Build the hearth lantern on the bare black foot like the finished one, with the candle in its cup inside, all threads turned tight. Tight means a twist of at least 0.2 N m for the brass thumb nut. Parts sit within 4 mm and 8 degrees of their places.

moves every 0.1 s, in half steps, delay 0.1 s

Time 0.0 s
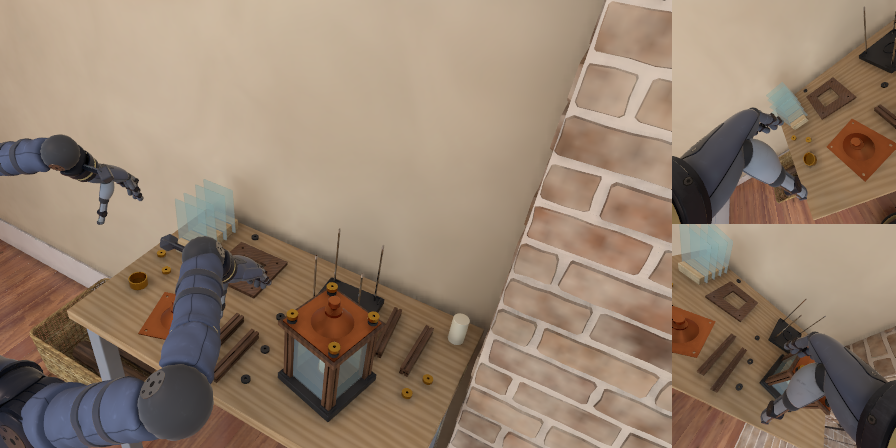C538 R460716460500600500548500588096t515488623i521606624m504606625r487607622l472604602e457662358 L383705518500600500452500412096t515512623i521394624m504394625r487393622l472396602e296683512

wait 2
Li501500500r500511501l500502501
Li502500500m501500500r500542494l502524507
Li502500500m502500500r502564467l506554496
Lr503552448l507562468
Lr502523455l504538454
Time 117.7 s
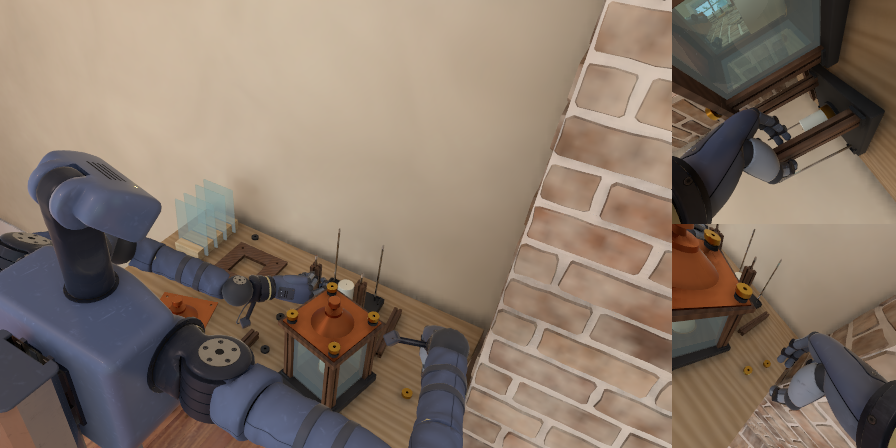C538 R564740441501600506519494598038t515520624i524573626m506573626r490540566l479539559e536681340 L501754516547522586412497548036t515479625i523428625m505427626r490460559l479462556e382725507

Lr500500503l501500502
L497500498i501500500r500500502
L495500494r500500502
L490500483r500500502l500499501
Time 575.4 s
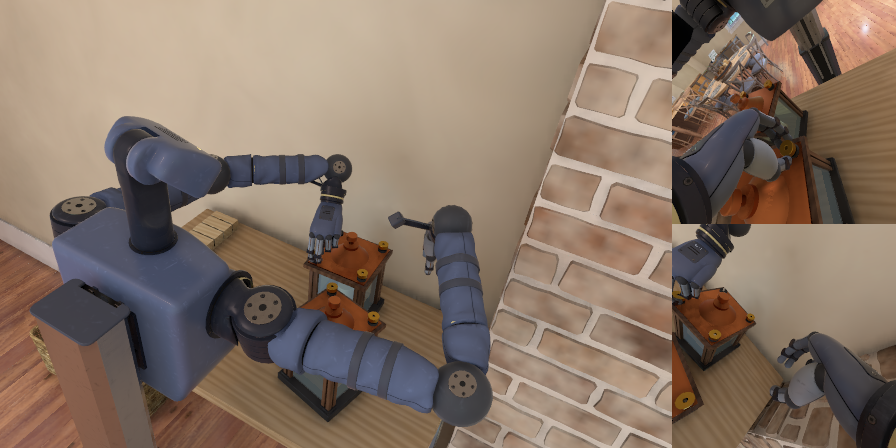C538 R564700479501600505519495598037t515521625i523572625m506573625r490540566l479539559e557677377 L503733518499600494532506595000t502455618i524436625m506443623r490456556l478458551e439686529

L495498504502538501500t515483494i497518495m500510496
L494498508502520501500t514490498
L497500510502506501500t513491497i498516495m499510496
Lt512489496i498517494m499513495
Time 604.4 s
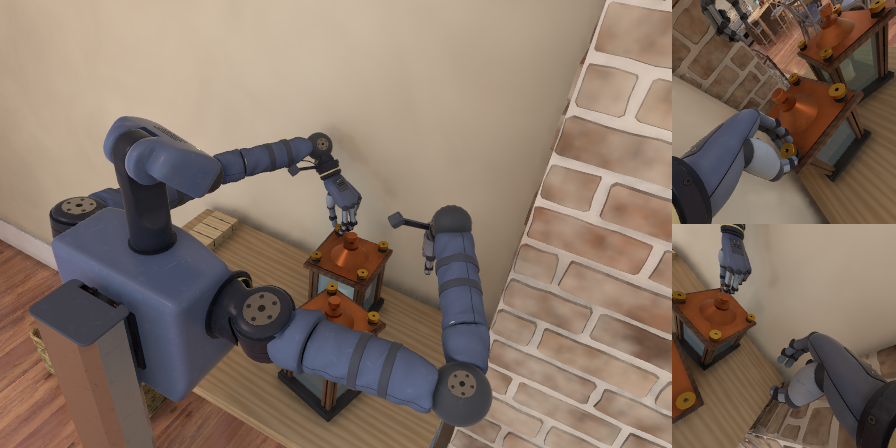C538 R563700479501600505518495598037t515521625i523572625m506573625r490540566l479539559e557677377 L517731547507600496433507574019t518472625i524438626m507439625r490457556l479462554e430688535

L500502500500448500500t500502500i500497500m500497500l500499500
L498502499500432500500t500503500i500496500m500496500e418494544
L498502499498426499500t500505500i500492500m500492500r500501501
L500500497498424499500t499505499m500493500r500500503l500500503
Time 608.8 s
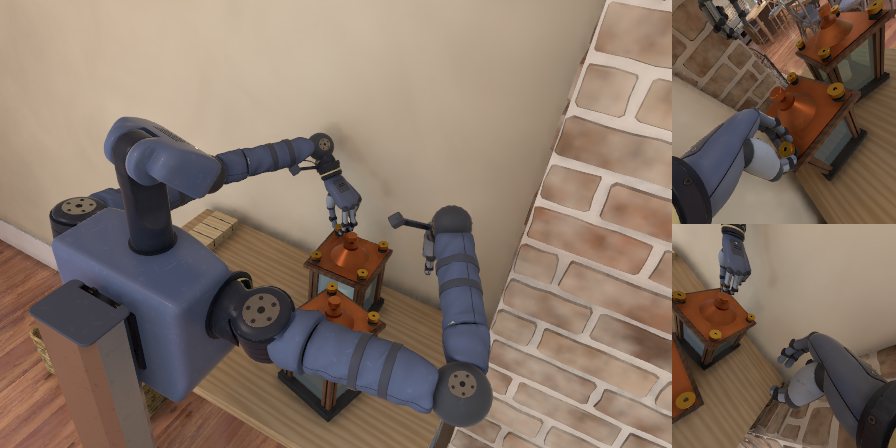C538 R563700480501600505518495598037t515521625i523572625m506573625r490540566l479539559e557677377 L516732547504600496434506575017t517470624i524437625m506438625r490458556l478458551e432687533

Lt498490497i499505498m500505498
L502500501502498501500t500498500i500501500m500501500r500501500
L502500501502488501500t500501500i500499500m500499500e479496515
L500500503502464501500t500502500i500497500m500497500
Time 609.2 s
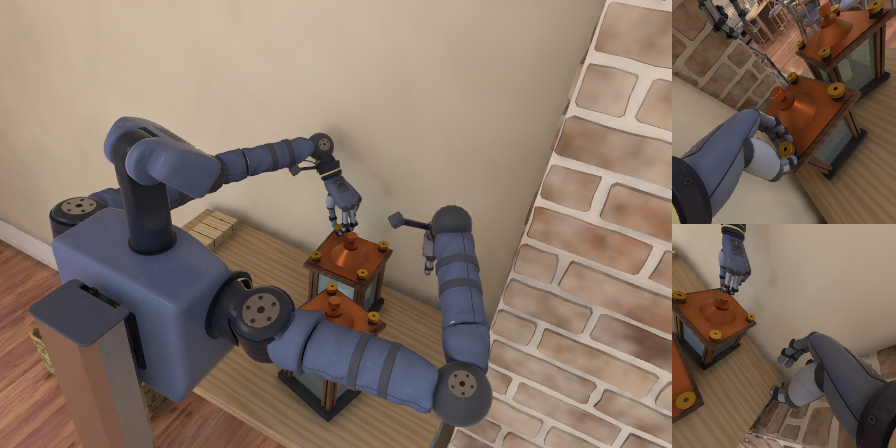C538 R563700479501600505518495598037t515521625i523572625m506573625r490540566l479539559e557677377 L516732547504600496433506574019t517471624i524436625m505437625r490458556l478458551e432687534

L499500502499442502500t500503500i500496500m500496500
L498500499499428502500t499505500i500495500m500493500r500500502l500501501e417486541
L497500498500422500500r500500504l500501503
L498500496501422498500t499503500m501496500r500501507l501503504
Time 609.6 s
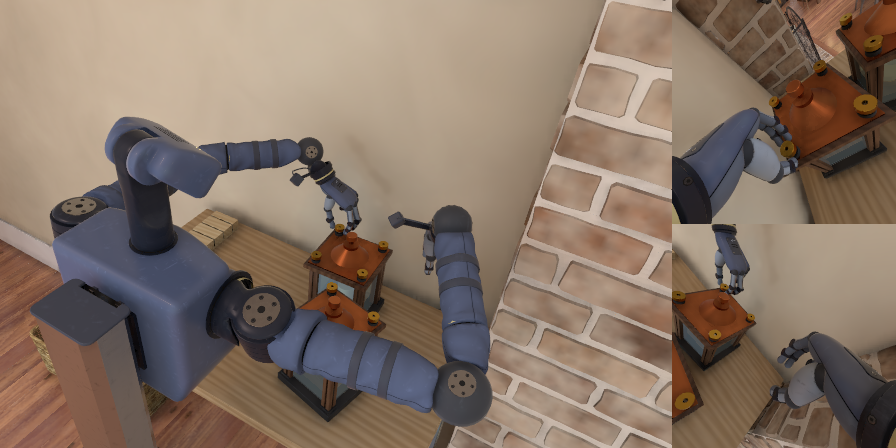C538 R563700480501600505518495598037t515521625i523572625m506573625r490540566l479539559e557677377 L517732548504600499407504538029t517475624i524431625m505432625r490458557l478459551e419686542

L499498494500428497500t499501500i499499500l501502505e470448513
L501498496498432499500r500500504l500501502
L501500496498430499500t499500500r500500502l500500502e501466498
L501502496498428499500r500500502l500500502e510504497
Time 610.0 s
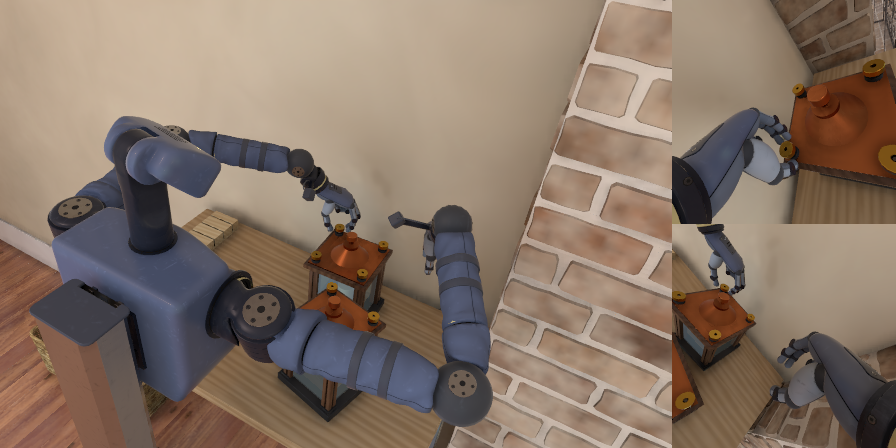C538 R563700480501600505518495598037t515521625i523572625m506573625r490540566l479539559e557677377 L516732547505600501401505485033t516477624i524430625m506429625r490459563l478461556e410676545

L501500498500426500500r500500502e519530494
L502498501500416500500r500500502l501500502e540532487
L503498500500402500500l501500502
L504498498500394500500r500501501
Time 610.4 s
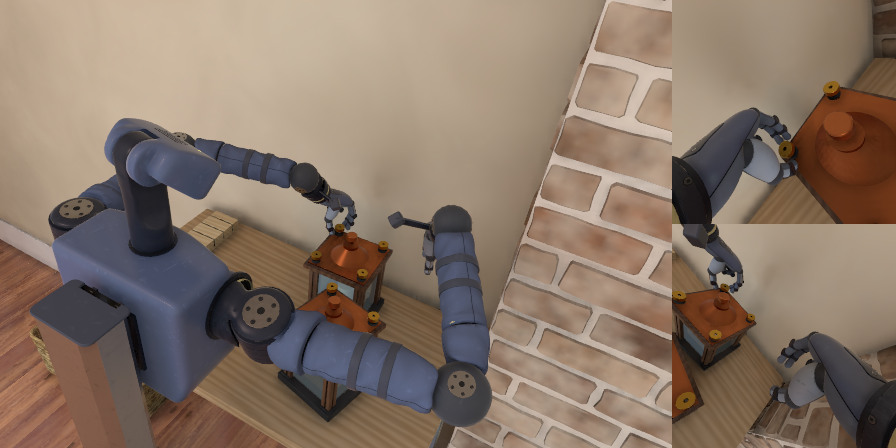C538 R563700480501600505518495598037t515521625i523572625m506573625r490540566l479539559e557677377 L516732547504600503434505425033t515477624i523430625m506429625r490459566l479461559e418679542

L504500498502390501500
L503500500502398501500e594500440
L501500498500416503500
L498500499499444502500
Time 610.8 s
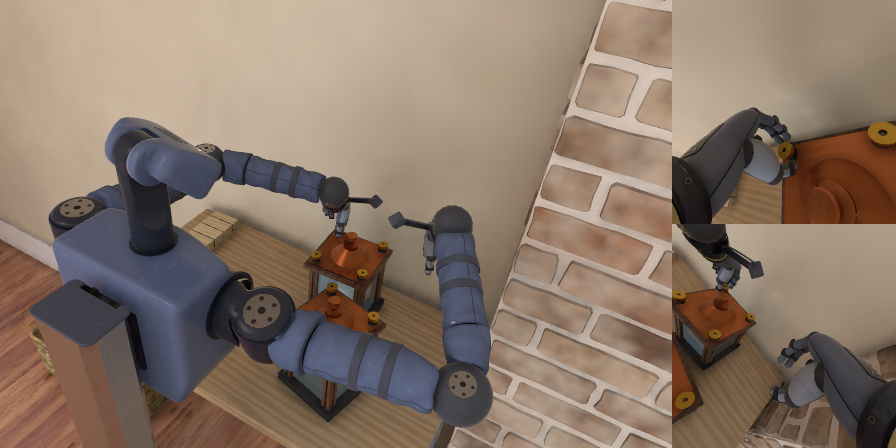C538 R563700480501600505518495598037t515521625i523572625m506573625r490540566l479539559e557677377 L517732547501600506495506400033t515477624i523430625m506429625r490460566l479461559e433680534

L498500499500476500500
hold
hold
hold
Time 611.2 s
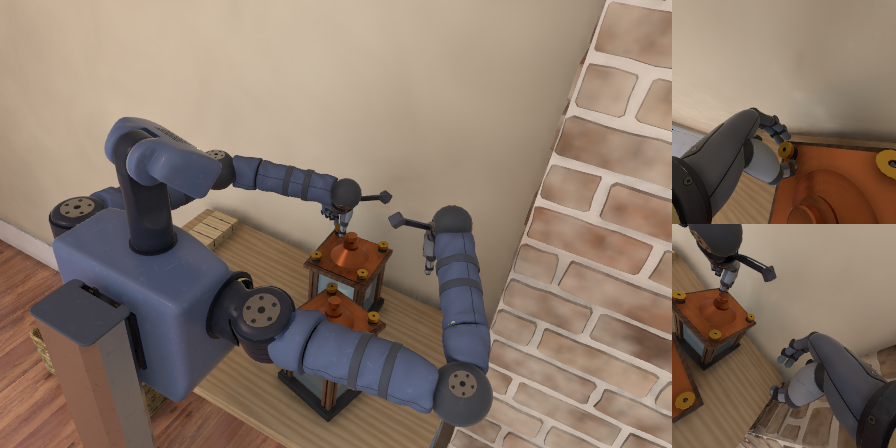C538 R563700480501600505518495598037t515521625i523572625m506573625r490540566l479539559e557677377 L517732547500600506512506401033t515477624i523430625m506429625r490460566l479461559e440681528

L500500500t500496500i500504500m500505500
L500500500500502500500
Lt500496500i500504500m500505500
L497500500500506500500t500496500i500504500m500505500
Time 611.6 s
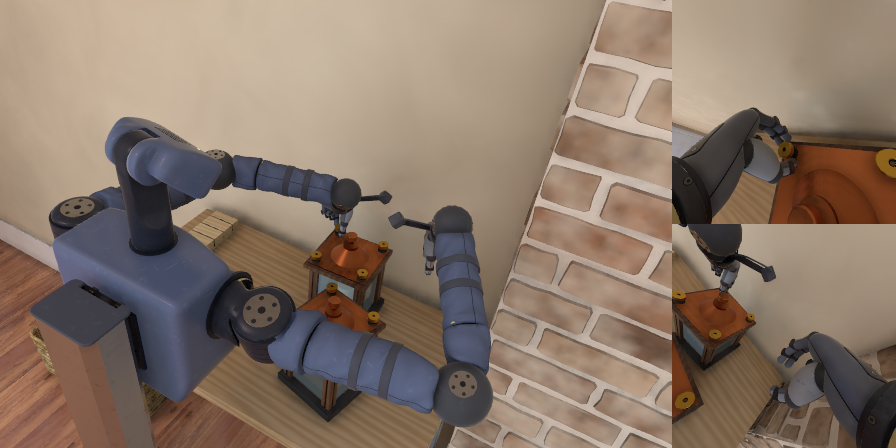C538 R563700480501600505518495598037t515521625i523572625m506573625r490540566l479539559e557677377 L517732547500600506511506401025t515474624i523433625m506433625r490460566l479461559e439681528

L497500500500528500500i500504500
L499500502500552500500t500496500m500499500
L497500500499578502500t500493498i500503499m500504498r500500499e432490549
L497500500497598500500t502477492i499510497m499511495r500500497l500500498
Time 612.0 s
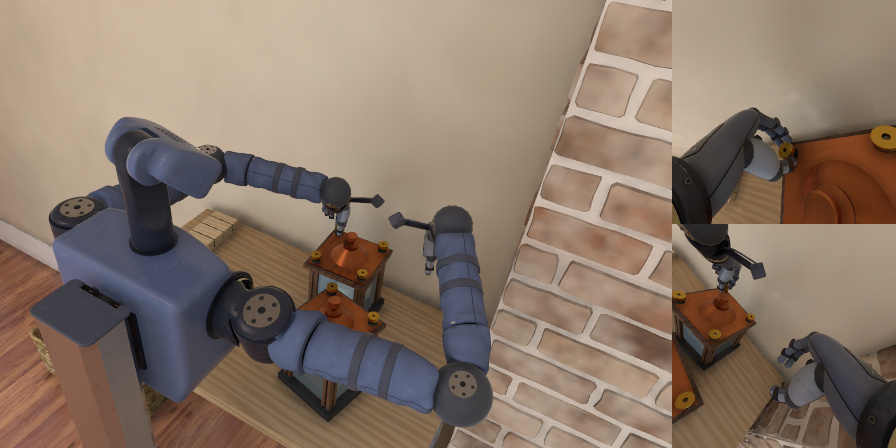C538 R563700480501600505518495598037t515521625i523572625m506573625r490540566l479539559e557677377 L517732547501600505474506403021t516471624i524436625m506434625r490460566l479461559e430679536

L497500500498606499500t503468486i498514494m499518492e406502553
L496500502500606497500t502468486i498514495r500500497l501500497
L498500503500596497500i498514495m500517493r500500497e437500528
Re500502500 L499500502500586500500t499471488r500500497l501499497e459480515
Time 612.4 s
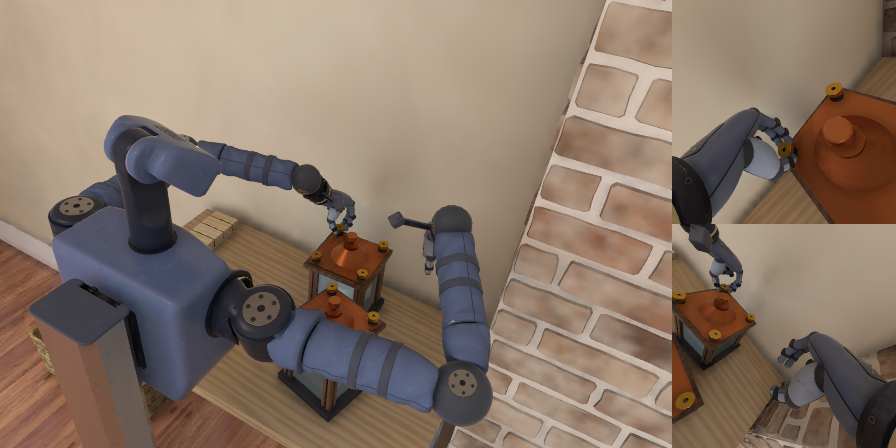C538 R563700480501600505518495598037t515521625i523572625m506573625r490540566l479539559e557676377 L516732547504600503415505448016t518468623i524438624m506436625r490460563l479461556e413680544

Re500504500 L500500503500578500500t498474490i498512496m499515494r500500497e478478506
L502498504498572499500t498477491i498510497m499513495r500500497l500500498
L501500506498568499500t498480493i498508498m499511496r500499497l500500498
L501500506498568499500t497484495i498505499m500508497l500500498
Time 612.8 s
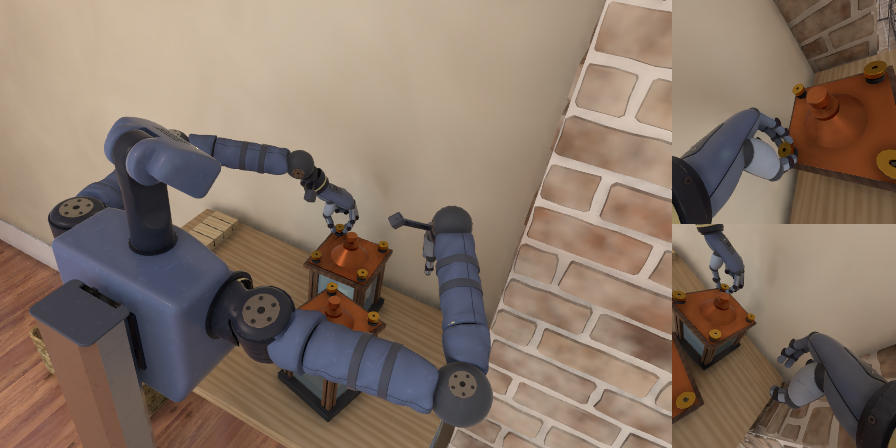C538 R563700479501600505518495598037t515521625i523572625m506573625r490540566l479539559e557677377 L516732547505600501400505495016t518469624i524439625m506437625r490460560l479460554e410678545

L501500506500574500500t496487496i499505498m500507497r500499498l500499498
L501500506500578500500t496489497i499504499m500507498r500499498
L504500505497578500500t495490497l500499499
L504500505497570500500t496487496i499505499m500508497r500499499l500499499
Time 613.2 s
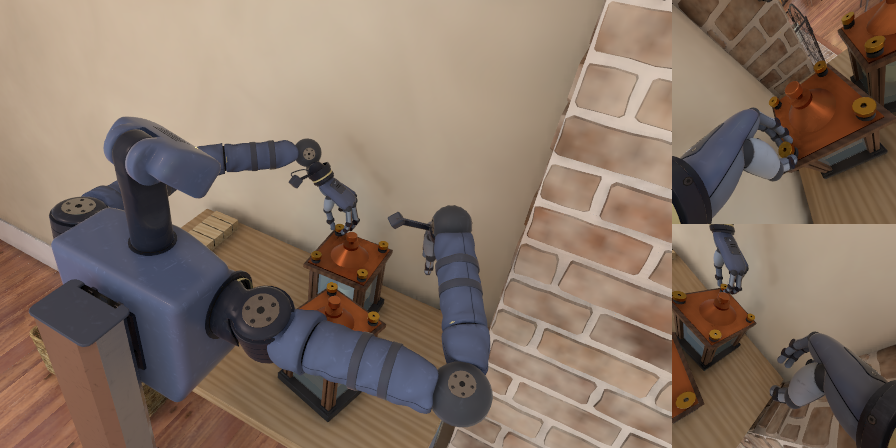C538 R563700479501600505518495598037t515521625i523572625m506573625r490540566l479539559e557677377 L516732547504600498413505548018t518470624i524437625m506436625r490459557l478459552e417687542

L502500504498558499500t495486495r499498499
L502500501500532500500t495487496i499505498
hold
hold
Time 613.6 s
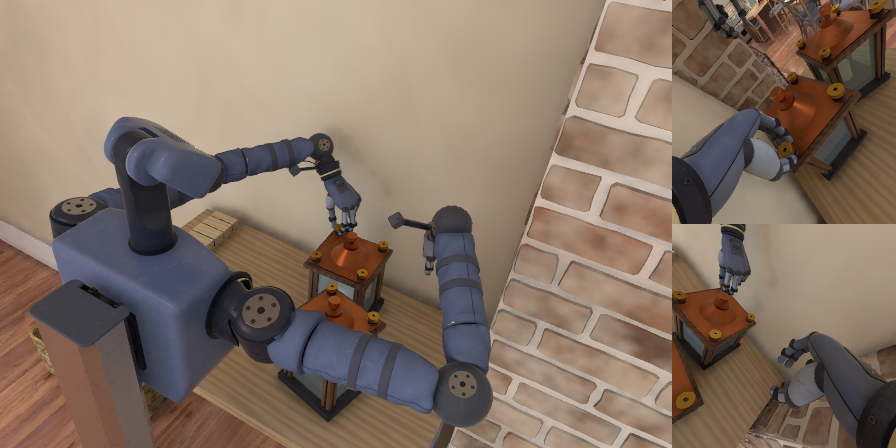C538 R563700479501600505518495598037t515521625i523572625m506573625r490540566l479539559e557677377 L516732547504600496434505575018t517470624i524438625m507436625r490457556l478458551e432687534

hold
L502500504500494500500t498494499i500502500m500504499
L502500504500472500500t501501500i500499500m500501500e457500528
L502500504500448500500t500502500i500498500m500499500
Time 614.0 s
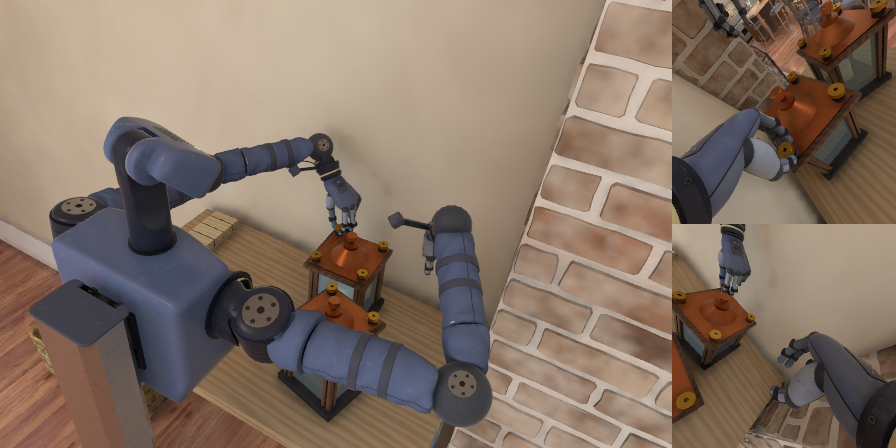C538 R563700479501600505518494598037t515521625i523572625m506573625r490540566l479539559e557677377 L516732547504600497431505572019t517471624i524438625m507436626r490457556l478458551e431687534

L500500503499430502500t500503500i500497500m500497500e419488542
L499502502499420502500t500503500i500497500m500496500
L498500496498422499500t499505500i499495500m500494500r500501502l500501501e440456528
L499498494500428497500t499503500i499495500r500502506l501502505
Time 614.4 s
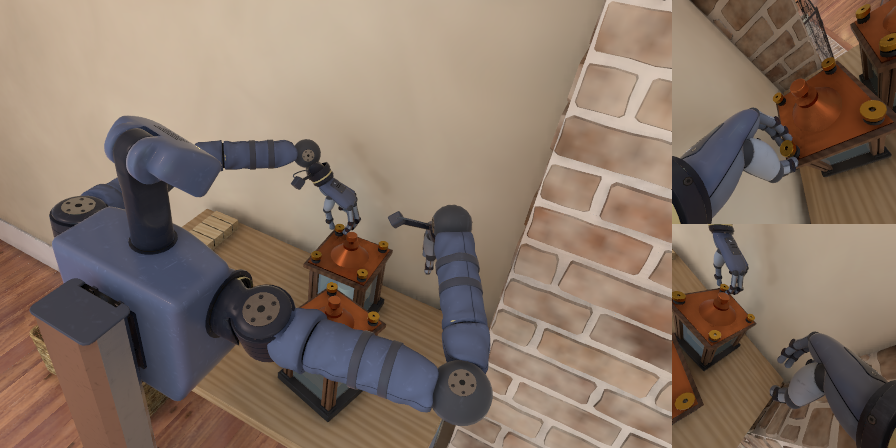C538 R563700480501600505518495598037t515521625i523572625m506573625r490540566l479539559e557677377 L516732548504600499404504528026t517474624i524433625m507432626r490457556l478458551e416685543

L501498496498432499500t498502500i500497500r500501505l500501504
L501498496498434499500i500499500r500501503l500501503
L500500497500432500500r500500502l500500502e508474496
L501500498500428500500r500500502e515516496
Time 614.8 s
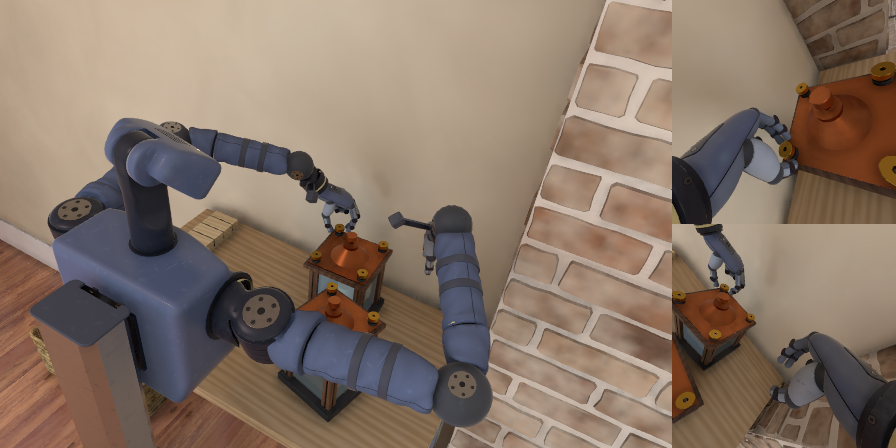C538 R563700480501600505518495598037t515521625i523572625m506573625r490540566l479539559e557677377 L516732547505600502403505477032t515477624i524429625m507429626r490459561l478460555e411673545

L503500500498424499500r500500502l501500502e529522491
L503500500500410500500r500500502
L503498500500398500500r500500502l501500502
L504498498500392500500r500500502
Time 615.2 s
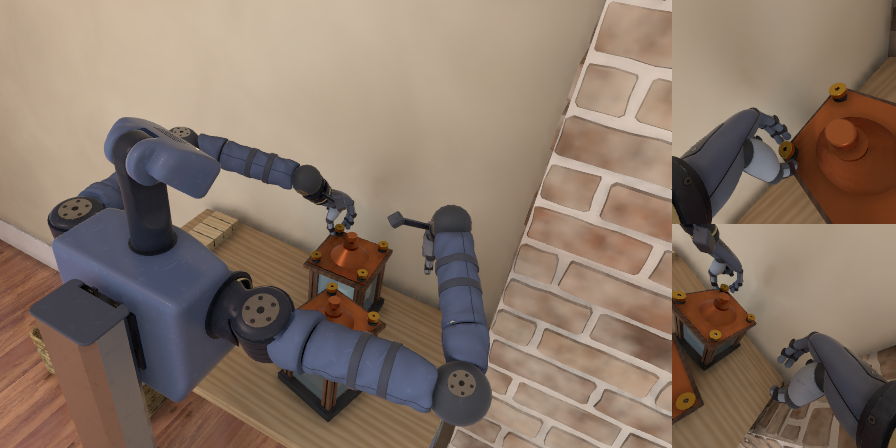C538 R563700480501600505518495598037t515521625i523572625m506573625r490540566l479539559e557677377 L516732547504600504434505425033t515477624i524429625m507429626r490459564l478461557e417675542

L504498498502392501500l500500502
L501500498502408501500r500501501e586526444
L498502499499428502500
L497502500499460502500r500501501
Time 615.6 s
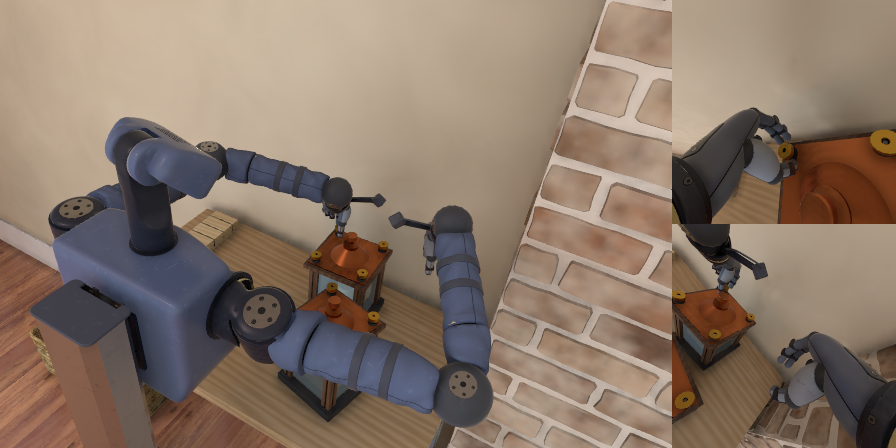C538 R564700479501600505518495598037t515521625i523572625m506573625r490540566l479539559e557677377 L517732547501600506500506400033t515477624i524429625m507429626r490459566l478461559e435677532

hold
L498500499500498500500
L498500499
hold
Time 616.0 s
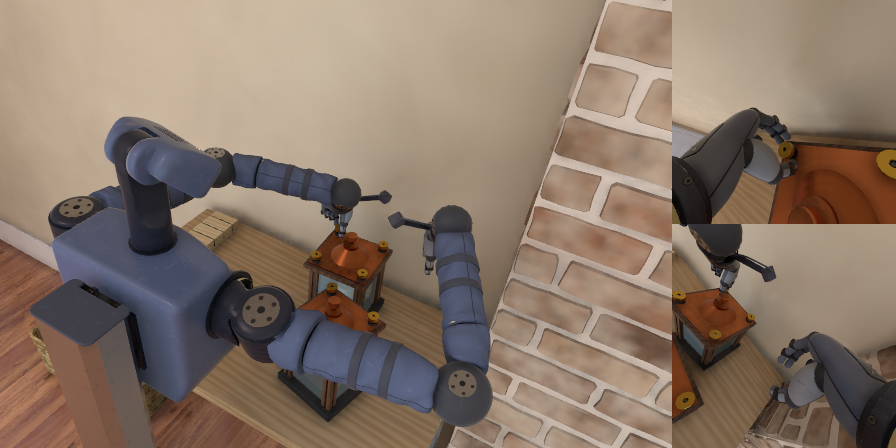C538 R563700480501600505518495598037t515521625i523572625m506573625r490540566l479539559e557677377 L517732547500600505512505401033t515477624i524429625m507429626r490460566l478461560e440679528

Lt500496500i500504500m500505500
Lt500495500m500506500
L499500502500502500500i500505500m500506500
Lt500496500i500505500m499502499
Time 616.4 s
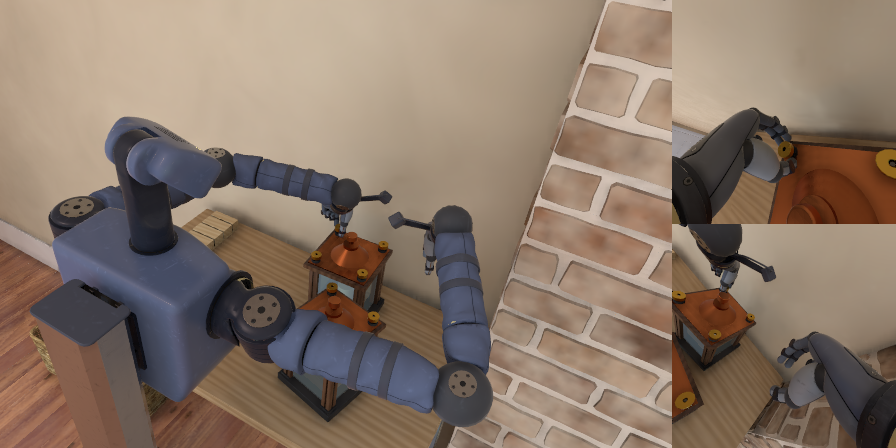C538 R563700480501600505518495598037t515521625i523572625m506573625r490540566l479539559e557677377 L517732547500600505512505401025t515473624i524433625m507433626r490460566l478461560e440679528

L498500499500508500500t499500500i500499500m499502499
L498500499500528500500t501489497i499504499m499507498r500500499l501500499
L498500499500552500500t502474490i498511496m499514494r500500497l501500497e454512538
L497500500500578500500t504463483i498518494m499520491
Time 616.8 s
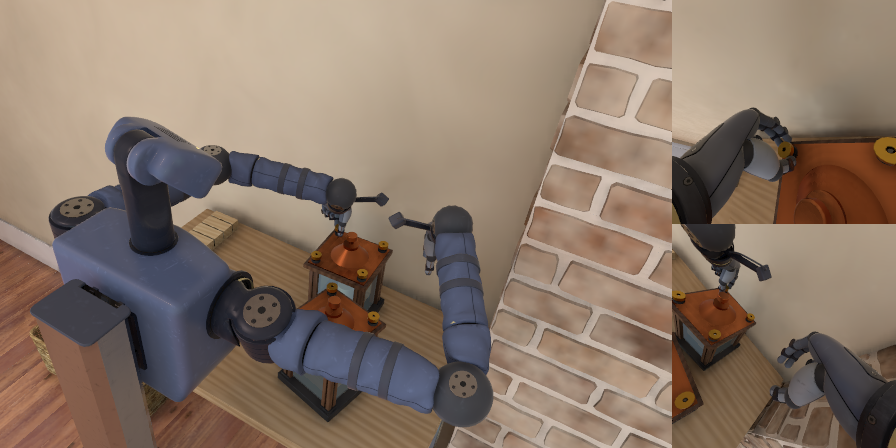C538 R564700480501600505518495598037t515521625i523572625m506573625r490540566l479539559e557677377 L517732547500600506497506400019t516470624i523436625m506435625r490460566l479461559e437679530

L498498503500598500500t503466484i498516494r500500497
L498498503500606500500t502470487i498514495m500517492r500500497l501500498
L498498503498606499500t501469486m501516493l501500498e416504540
L498498503498598499500t499472488i499512496m501514494r500500497l500500498
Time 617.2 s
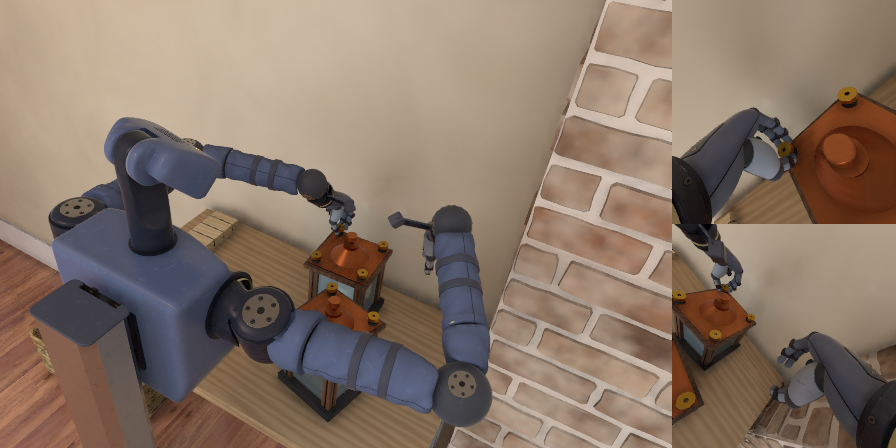C538 R563700480501600505518495598037t515521625i523572625m506573625r490540566l479539559e557677377 L517732547503600504431505428016t518468624i523437624m504437625r490460562l479460556e420682541

L498498503500586497500t498475490i499511496m501513494r500500497l500500498
L500498503500580497500t497480493i499509498m501511496l500500498
L500498503500578500500t496483494i499507498m501510496r500499497l500499498
L502498504500576500500t496484494i499506498m500509496l500499498
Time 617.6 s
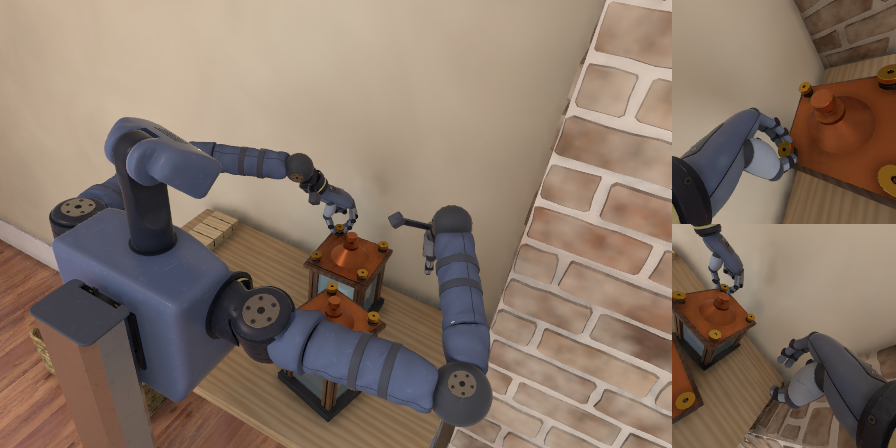C538 R563700480501600505518495598037t515521625i523572625m506573625r490540566l479539559e557677377 L516732547505600501401505484017t518469624i523437625m506437625r490460559l479460553e410684545

L502500504498576499500t496486495i499505498m500508496
L502498504498580499500t496487496i499504499m500507497r500499499l500499499
L502498504499582502500t496483494i499506498m500509496r500498499l500499499
L502498504499576502500t497478492i499509497m499512495e581488461
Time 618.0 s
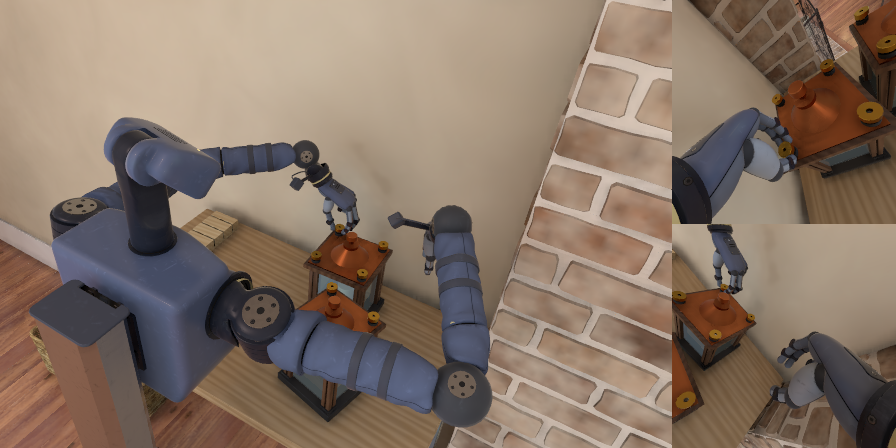C538 R563700480501600505518495598037t515521625i523572625m506573625r490540566l479539559e557677377 L516732547504600498413505548018t517469624i523437625m507436625r490459557l478459551e419691541

L503500502498568499500
L503498502498546499500t497476492i498510497m499514495r499499499
Li498510497
hold
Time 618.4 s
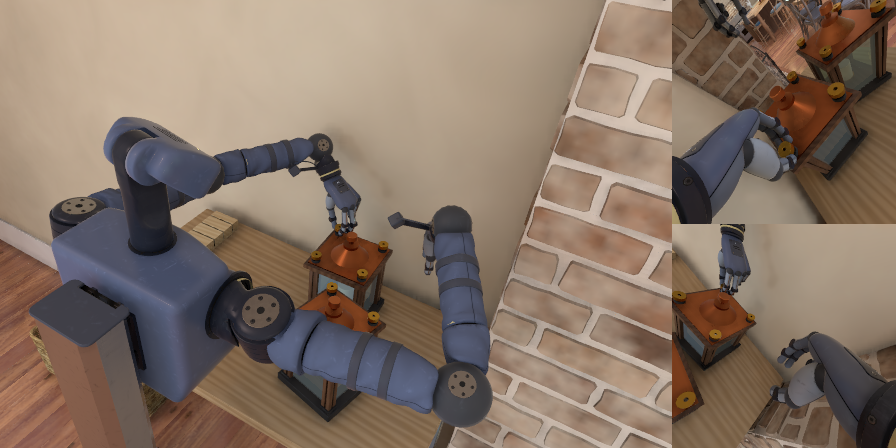C538 R563700479501600505518494598037t515521625i523572625m506573625r490540566l479539559e557677377 L516732547504600496434506575017t517469624i523437625m506437626r490457556l478458551e432688534

Lt496479492i499509497m500512495
Lt496483494i499507498m500510496
Lt498492498i499503499m500505498
L503498500500496500500t500501500i499500500m499500500
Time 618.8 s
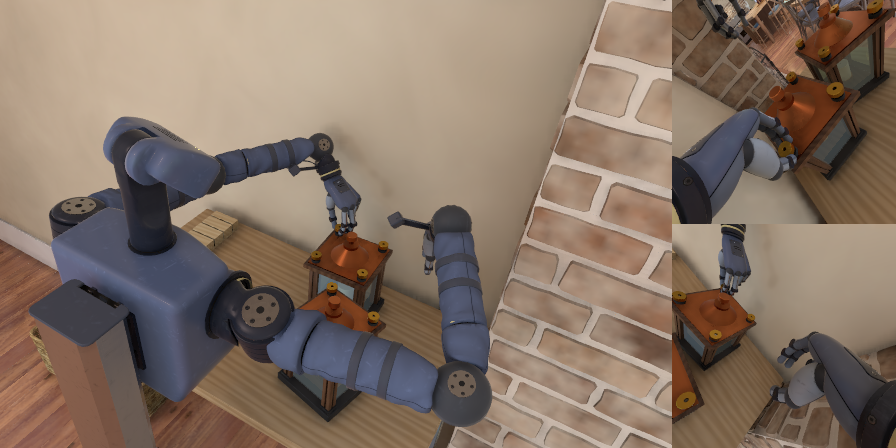C538 R563700480501600505518495598037t515521625i523572625m506573625r490540566l479539559e557677377 L516732547504600496434505575017t517469624i524437625m506436626r489457556l478458551e432688534

L502498501500478500500t500501500i500498500m500498500e467498525
L502500501499454502500t500502500i500497500m500497500
L500500500499436502500t499503500i500496500m500496500e423494543
L498500499500424500500t499506500i500494500m500494500r500501502l500501501
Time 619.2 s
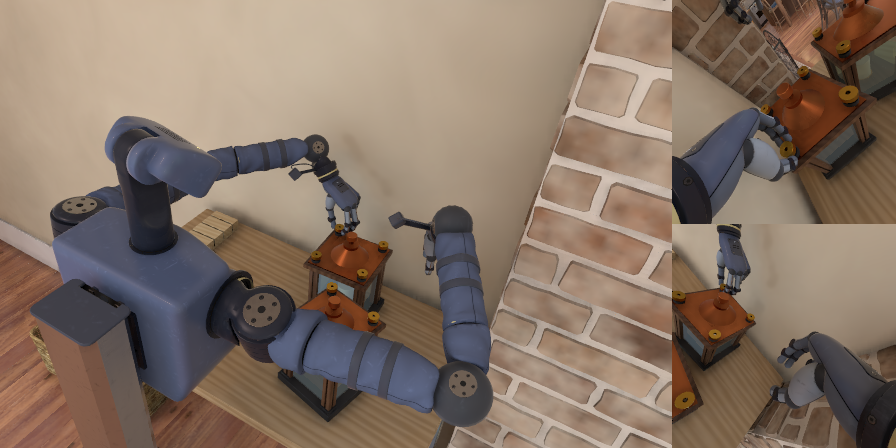C538 R563700480501600505519495598037t515521625i523572625m506573625r490540566l479539559e557677377 L517732548504600498415505552024t517473625i524433625m506433626r489457556l478458551e421687541

L498498496500420500500t498505499i500494500r500502506l501502505e433462530
L499498494498426499500t498503499i500498500m501498499r500501504l500501504
L501500496498430499500t499501500r501502504
L501500496498432499500r500501505l501502503
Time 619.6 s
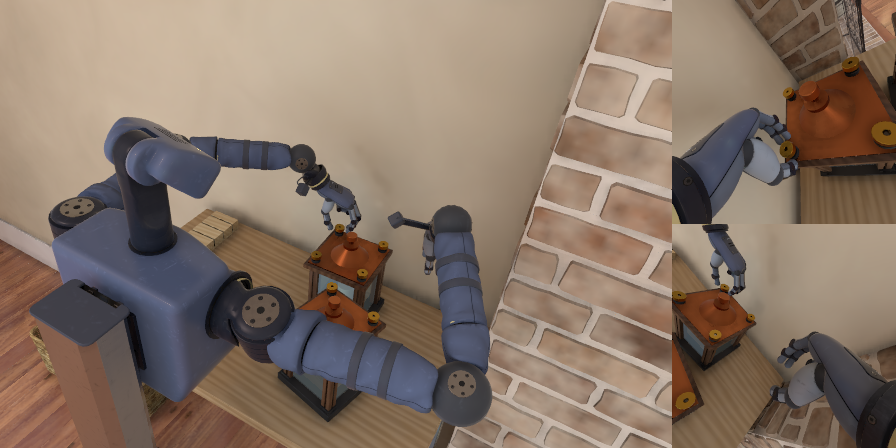C538 R563700480501600505518495598037t515521625i523572625m506573625r490540566l479539559e557677377 L516732547505600500400505498033t515477624i524429625m506429625r490459561l478460555e411678545

L501500496498430499500l501502503e501482498
L501500498500426500500l501501504e512524497
L501500498500422500500l500500502e528542493
L503498500500412500500r500499501
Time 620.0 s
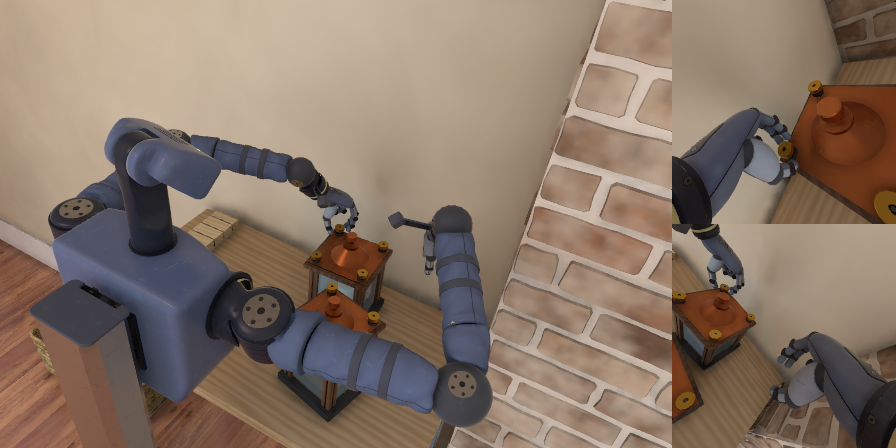C538 R563700480501600505518495598037t515521625i523572625m506573625r490540566l479539559e557677377 L516732547504600502412505453033t515477624i524430625m506429625r490460565l479462559e412678545

L503500500500398500500l500499501
L503498500502390501500r500500501
L504500498502392501500
L501500498502406501500
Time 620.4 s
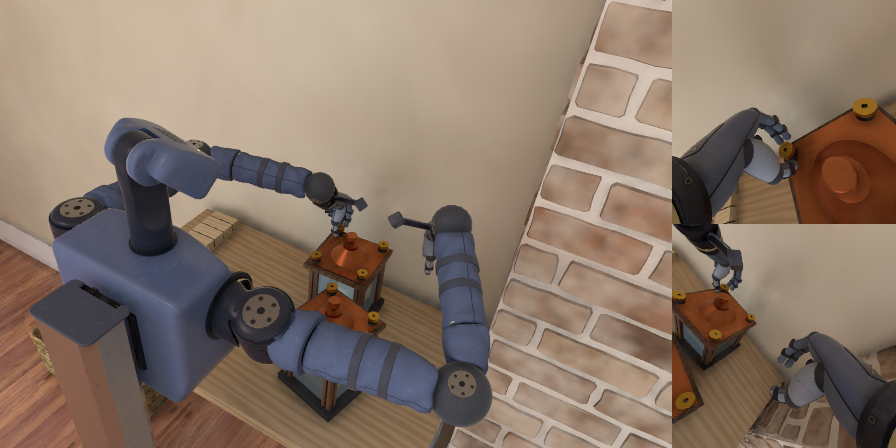C538 R563700480501600505518495598037t515521625i523572625m506573625r490540566l479539559e557677377 L517732547502600505477506403033t515477624i524430625m506429625r490460566l478461560e430681536

L498500499499426502500
L498500499499456502500
hold
hold
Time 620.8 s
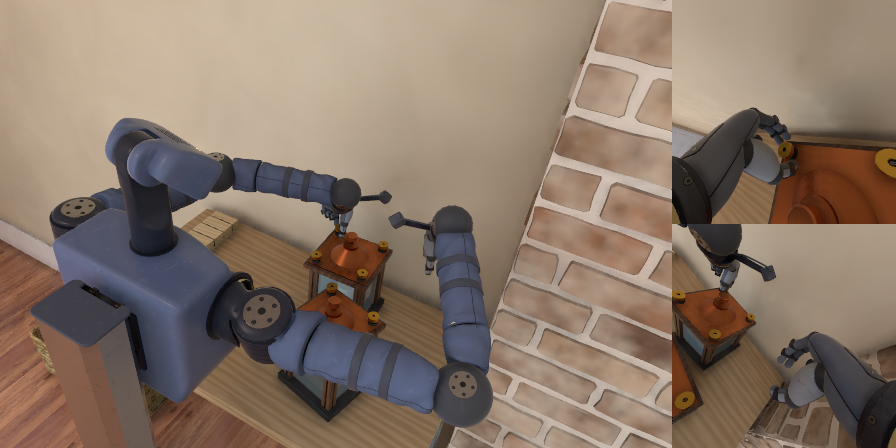C538 R563700480501600505518495598037t515521625i523572625m506573625r490540566l479539559e557677377 L517732547500600505512505401033t515477624i524430625m506429625r490460566l478461560e439683528

hold
Lt500497500i500502500m500503500
L500500500500502500500t500495500i500504500m500504500
Lm500504500
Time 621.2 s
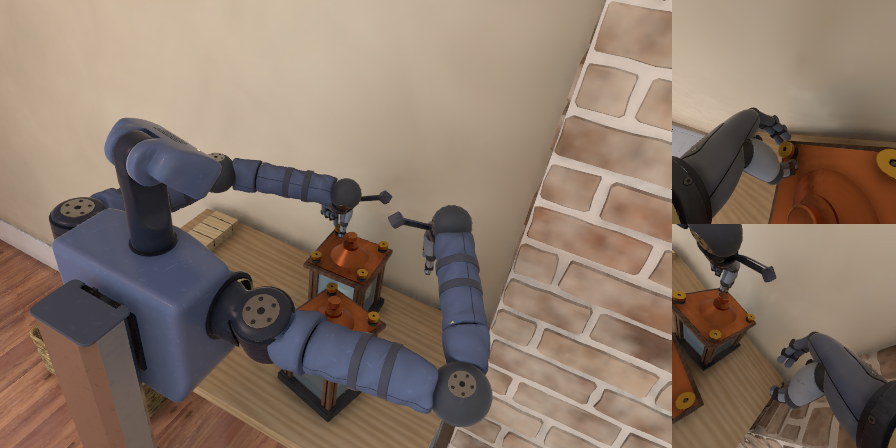C538 R563700480501600505518495598037t515521625i523572625m506573625r490540566l479539559e557677377 L517732547500600505512505401028t516475624i524431625m506432625r490460566l478461560e439683528

L499500502500508500500t499496500i500504500m500504500
L499500502500528500500t499496500i500504500m500502500e477490521
L498500499500552500500t500496500i500504500m500499500
L497500500500578500500t501493498i500502499m500503499r500500499l501500499
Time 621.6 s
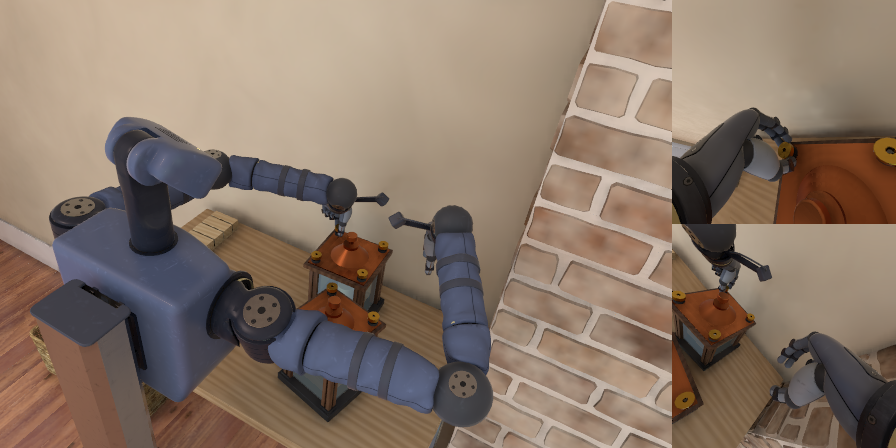C538 R563700480501600505518495598037t515521625i523572625m506573625r490540566l479539559e557677377 L517732547500600506497506400021t515471625i524436625m506434625r490460566l478461560e437682530

L496500502498598499500t502478492i499509497m499512495r500500497l501500498e410496558
L496500502498606499500t503465484i498516494m499519492l501500497
L495498504500606500500r500500497
L496498505500596500500t501467485i497516494m499518492r500500497l501500497e437492528
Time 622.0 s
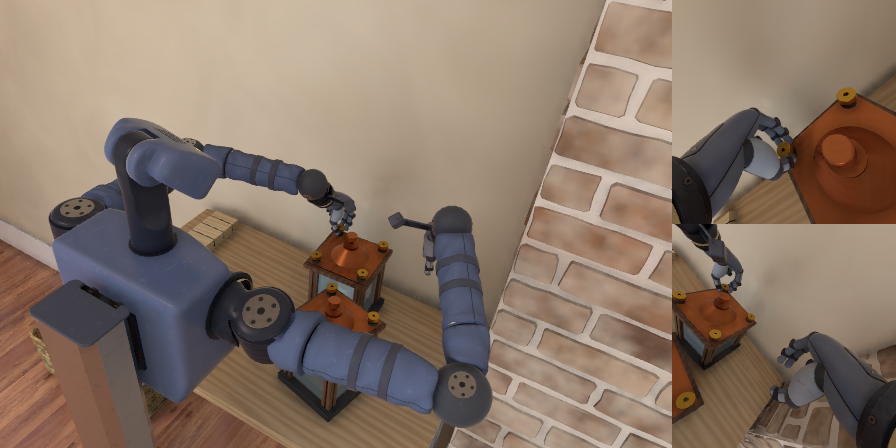C538 R563700479501600505518495598037t515521625i523572625m506573625r490540566l479539559e557677377 L517733546503600504431505427016t518468623i524438624m506435624r490460564l479461558e420681541

Re501498498 L498498506498586499500t500470486i497514495m500517493r500500497e457472515
Re502500501 L498498506500578497500t498473489i497512496m500515494r500500497l500500498e474480508
L500498507500572497500t497476491i498510497m501513495r500500497l500500498
L501498508498570499500t497480492i498508497m500512495l500500498
